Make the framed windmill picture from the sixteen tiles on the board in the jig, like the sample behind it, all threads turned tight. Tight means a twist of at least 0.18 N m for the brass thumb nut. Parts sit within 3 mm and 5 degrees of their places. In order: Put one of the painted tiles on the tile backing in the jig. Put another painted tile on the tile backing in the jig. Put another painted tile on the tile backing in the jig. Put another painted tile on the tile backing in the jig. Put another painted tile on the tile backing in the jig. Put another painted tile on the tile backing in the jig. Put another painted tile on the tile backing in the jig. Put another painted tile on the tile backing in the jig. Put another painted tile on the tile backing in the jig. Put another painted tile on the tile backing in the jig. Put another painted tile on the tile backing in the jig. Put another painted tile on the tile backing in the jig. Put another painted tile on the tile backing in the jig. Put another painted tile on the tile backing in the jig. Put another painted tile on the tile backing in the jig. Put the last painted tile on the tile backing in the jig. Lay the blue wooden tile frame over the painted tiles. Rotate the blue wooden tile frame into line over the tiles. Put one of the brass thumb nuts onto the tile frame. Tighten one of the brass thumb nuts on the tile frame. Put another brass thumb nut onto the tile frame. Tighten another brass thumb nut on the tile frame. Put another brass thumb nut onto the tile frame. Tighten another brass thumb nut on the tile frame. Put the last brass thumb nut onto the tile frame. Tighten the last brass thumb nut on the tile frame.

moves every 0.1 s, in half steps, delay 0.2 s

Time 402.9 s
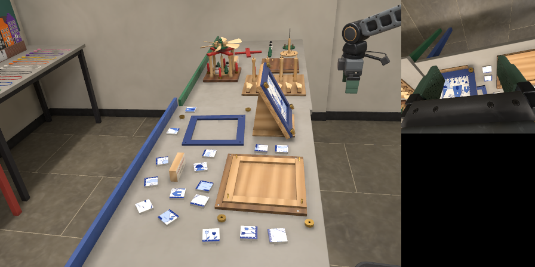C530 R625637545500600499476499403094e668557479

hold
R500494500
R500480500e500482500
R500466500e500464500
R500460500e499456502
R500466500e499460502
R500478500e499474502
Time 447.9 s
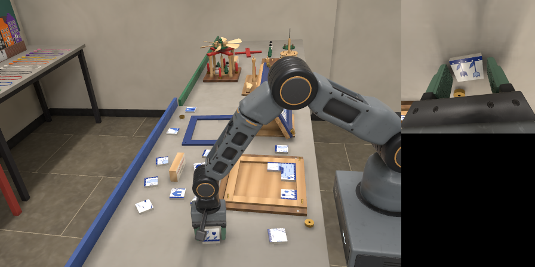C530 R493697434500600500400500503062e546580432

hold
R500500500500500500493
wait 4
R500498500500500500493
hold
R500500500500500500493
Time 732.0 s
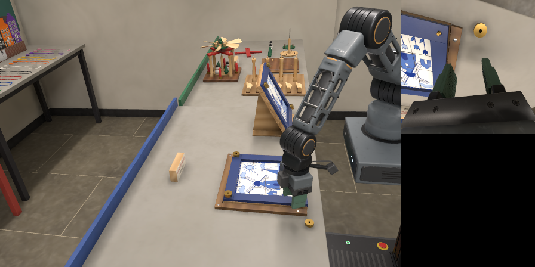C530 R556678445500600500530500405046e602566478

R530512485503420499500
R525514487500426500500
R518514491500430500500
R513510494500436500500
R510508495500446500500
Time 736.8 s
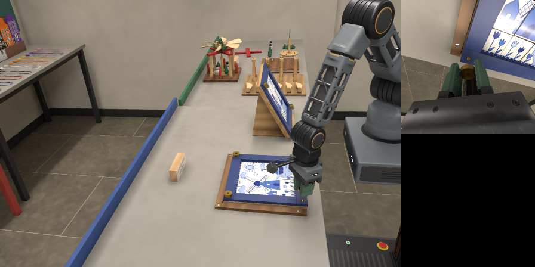C530 R565682459499600500468500595025e605561483

hold
R500508500
R502520501
R502528501
R500528500
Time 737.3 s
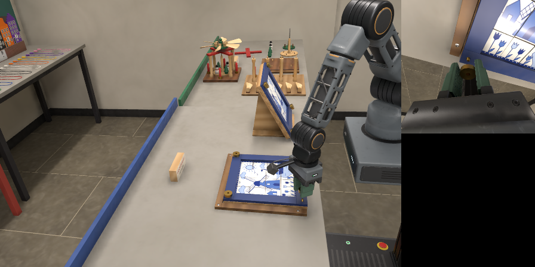C530 R565683459500600500468500595025e604562483

R499520502500504500500
R499512502500508500500
R500508500500524500500
R500508500500546500500
R500506500500546500500
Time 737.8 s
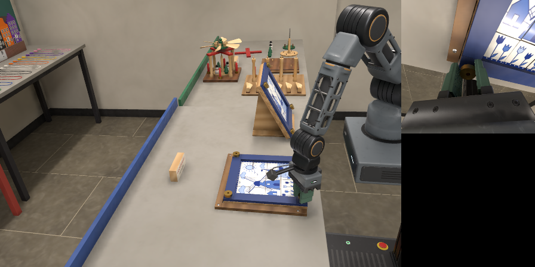C530 R565689459500600500472500596025e601565481

R500502500500526500500
hold
hold
R500500500500546500500
R500500500500594500500
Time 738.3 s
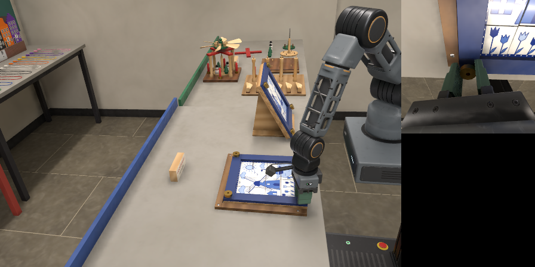C530 R565690459500600500498500600025e600566481

R500500500500614500500
R500500500497614501500
R500500500497614501500
R500500500498614499500
R500500500498614499500
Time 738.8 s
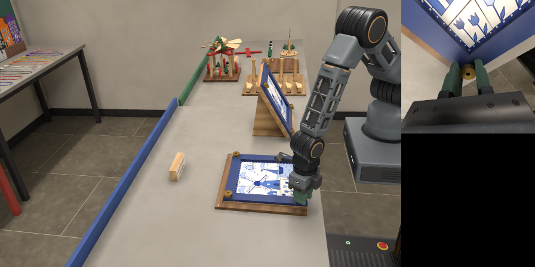C530 R565690459500600500575500567025e600566481

R500500500499616502500
R500500500500616500500
R500500500497614501500
R500500500497614501500
R500500500498614499500
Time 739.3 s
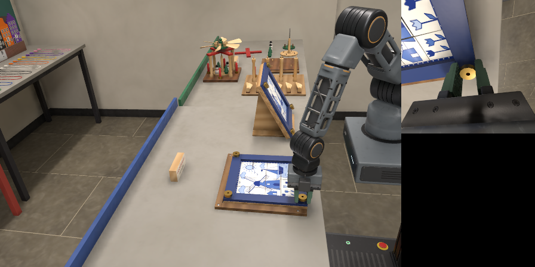C530 R565690459500600500594500467025e600566481

R500500500500614500500
R500500500498614499500
R500500500498614499500
R500500500498614499500
R500500500498614499500
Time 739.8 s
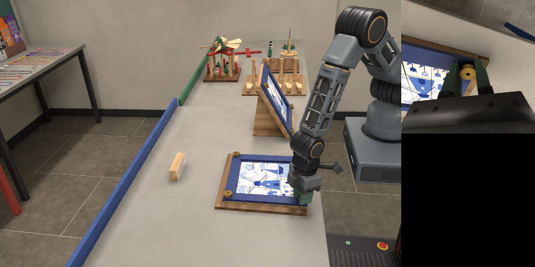C530 R565690459500600500517500401025e600566481

R500500500498614499500
R500500500498616499500
R500500500497616501500
R500500500497614501500
R500500500497614501500
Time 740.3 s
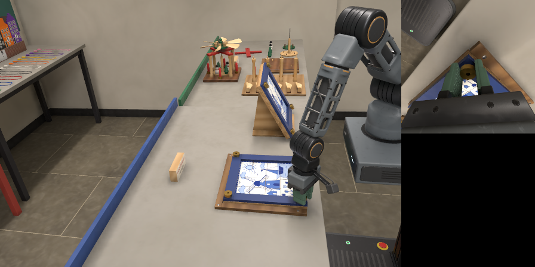C530 R565690459500600500422500438025e600566481

R500500500499614502500
R500500500500614500500
R500500500499616502500
R500500500499606502500
R500500500500566500500
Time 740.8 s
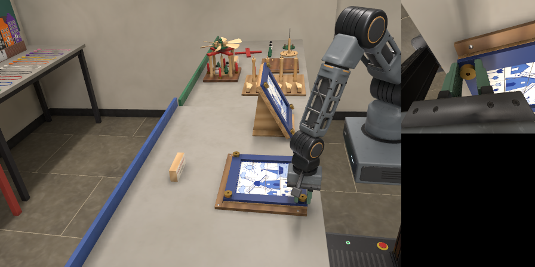C530 R565690459500600500408500538025e600566481

R500500500500524500500
hold
R500500500500500500500
R500500500500502500510
hold
hold
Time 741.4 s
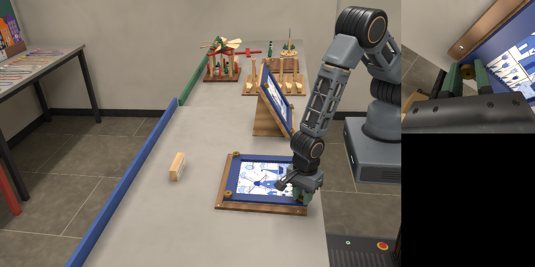C530 R565690459500600500430500571025e600566481

hold
R500500500500490500500
R500500500500450500500
R500500500500406500500
R500500500500384500500
